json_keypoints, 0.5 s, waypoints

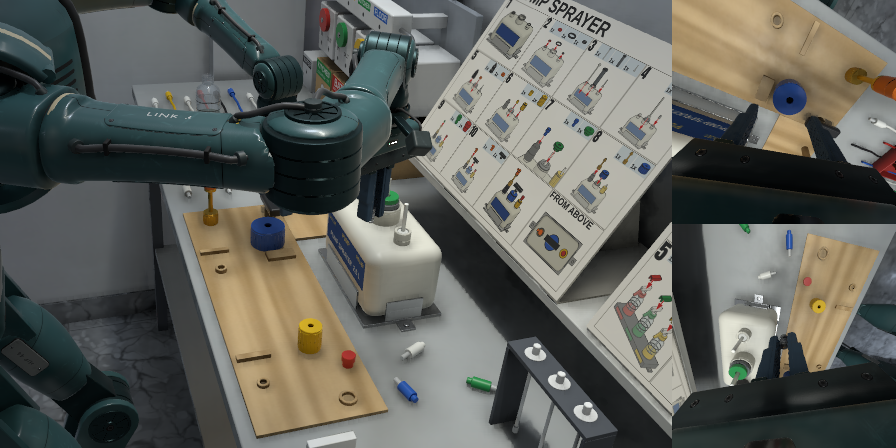R 502 -133 200, -1 0 -100, -93 -38 1, 12. L 443 115 93, 1 1 -100, -19 98 1, 70. Base. Camera 119 -933 689, 33 80 -50, 94 -35 7
{"right": {"points": [503.1, -132.1, 319.8, 517.1, -126.5, 199.6, 487.4, -138.6, 199.9]}, "left": {"points": [441.6, 114.0, 212.9, 434.3, 159.5, 93.4, 451.3, 71.4, 92.5]}, "base": [0.0, 0.0, 0.000]}

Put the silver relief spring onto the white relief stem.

{"right": {"points": [575.9, -106.3, 328.8, 589.2, -101.3, 208.8, 562.6, -112.2, 208.8]}, "left": {"points": [432.1, 119.8, 200.5, 422.7, 165.1, 81.0, 441.8, 77.5, 79.9]}}
